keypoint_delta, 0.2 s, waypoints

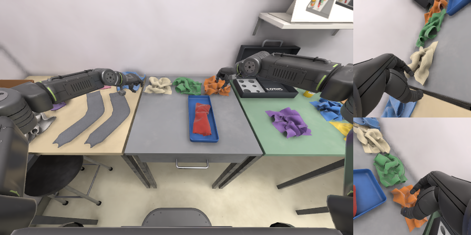R 224 368 550, -7 98 16, -40 -17 90, 21, tips 12 16 105, 12 63 105, 5 37 62, -8 34 56, -18 33 50. L -213 414 573, 1 93 35, -69 26 -67, 22, tips 12 -16 104, 13 -64 105, 5 -37 63, -8 -34 55, -18 -33 50. Base. Head 0 49. Camera 1269, 0 75 66, 100 0 0

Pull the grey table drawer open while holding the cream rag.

R500500500502501496498499504t500500500i500500500m500500501r500501500l501500500 L502505509500499505500498505t500500500i500500500m500500500r500500500l500500500 B500500500
